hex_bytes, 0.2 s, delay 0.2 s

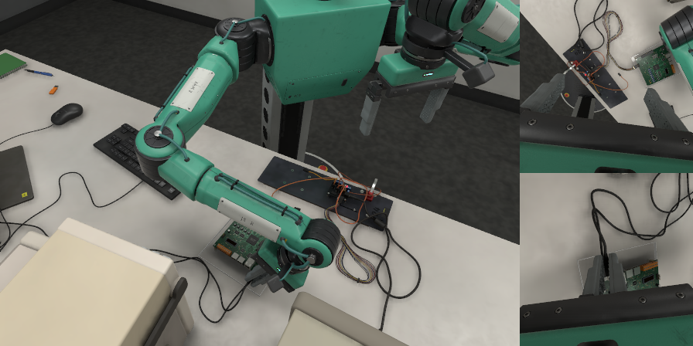R -4 743 347, -59 81 3, -71 -54 45, 8. L 243 390 474, 0 100 0, -96 0 -29, 110. Camera 806, 1 75 67, 100 -1 0

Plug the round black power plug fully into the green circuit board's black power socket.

7F07BC84D8417C180AF33800801800800800800000
